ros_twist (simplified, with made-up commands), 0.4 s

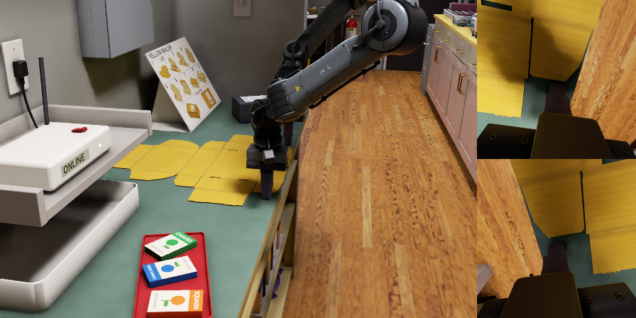R 238 -209 812, 0 0 -100, 100 0 0, 0. L 239 202 812, 0 0 -100, -100 0 0, 0. Base. Camera 62 1352 1350, 20 -91 -36, -98 -21 0

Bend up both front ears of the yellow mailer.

right_twist: {linear: {x: -0.003, y: 0.033, z: 0.004}, angular: {x: 0.00, y: 0.00, z: 0.00}}
right_gripper: {position: 0.000}
left_twist: {linear: {x: -0.003, y: -0.029, z: 0.005}, angular: {x: 0.00, y: 0.00, z: 0.00}}
left_gripper: {position: 0.000}
cmd_vel: {linear: {x: 0.000, y: 0.000}, angular: {z: 0.000}}
